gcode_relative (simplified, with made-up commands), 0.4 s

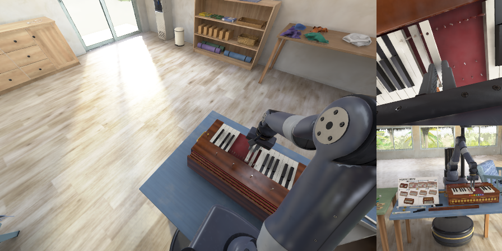R 473 149 163, 0 0 -100, 0 100 0, 12. Base. Camera 2 200 775, 50 38 -78, 61 -79 0

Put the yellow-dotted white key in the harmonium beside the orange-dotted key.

G91 G1 X0.3 Y0.5 Z-9.0 A0.0 B0.0 C0.0 S0.0
